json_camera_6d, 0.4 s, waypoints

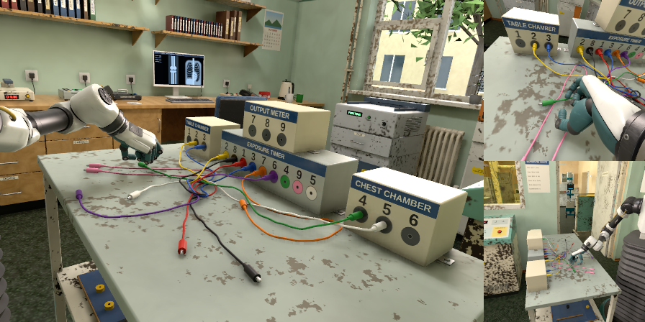R -282 0 934, -19 73 65, 96 0 28, 14, tips 17 26 106, 17 68 107, 7 43 74, -10 40 66, -21 39 59. Base. Camera 1109, 8 -96 -27
{"arm": {"position": [-0.282, 0.000, 0.934], "rotation": [-0.203, -0.678, 0.706, 0.961, 0.001, 0.277], "gripper": 0.014, "thumb": [0.017, 0.026, 0.106], "index": [0.017, 0.068, 0.107], "middle": [0.007, 0.043, 0.074], "ring": [-0.010, 0.040, 0.066], "little": [-0.021, 0.039, 0.059]}, "base": [0.000, 0.000, 0.000]}

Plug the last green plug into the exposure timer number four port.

{"arm": {"position": [-0.293, 0.012, 0.975], "rotation": [-0.245, -0.678, 0.693, 0.948, -0.019, 0.317], "gripper": 0.016, "thumb": [0.017, 0.025, 0.106], "index": [0.017, 0.069, 0.107], "middle": [0.007, 0.043, 0.073], "ring": [-0.010, 0.040, 0.066], "little": [-0.021, 0.039, 0.059]}, "base": [0.000, 0.000, 0.000]}
